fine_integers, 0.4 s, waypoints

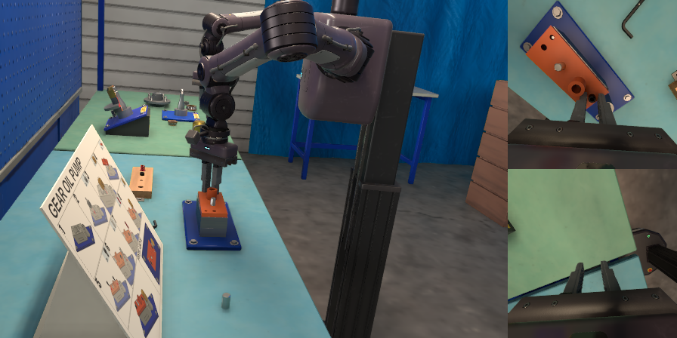R 422 -376 1003, 0 0 -100, -99 15 0, 29. L 356 245 923, 0 0 -100, 81 -59 0, 18. Base. Camera 303 1373 1343, -4 -95 -30, -99 1 11
42232,-37593,100313,20464,-23831,35,2912,35605,24474,92325,-28012,-14173,25,1786,0,0,0

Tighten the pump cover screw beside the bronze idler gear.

42251,-37611,100331,20469,-23835,40,2912,35635,24436,92368,-23131,-21209,46,1773,3,4,5
